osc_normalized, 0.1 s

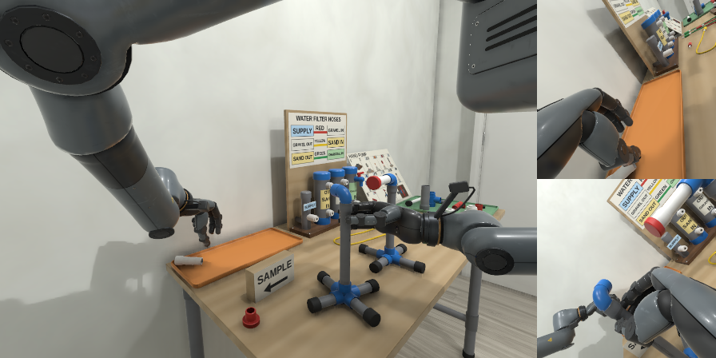R 328 188 186, -17 99 0, 99 17 0, 14, tips 17 31 123, 25 61 124, 6 61 124, -14 61 121. L 464 510 106, 27 -9 -96, -93 24 -28, 33, tips 17 -22 124, 26 -71 125, 6 -72 124, -13 -40 66. Camera -173 343 351, 99 1 -16, 1 -100 -4

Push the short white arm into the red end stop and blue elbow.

[0.000, 0.000, 0.000, 0.000, 0.000, 0.000, 1.00, 0.000, 0.000, 0.000, 0.000, 0.000, 0.000, 0.000, 0.000, 0.000, 0.000, 0.000, 0.000, 0.045, 0.074, -0.041, 0.059, 0.070, 0.064, 0.30, 0.000, 0.000, 0.000, 0.000, 0.000, 0.000, 0.000, 0.000, 0.000, 0.000, 0.000, 0.000]
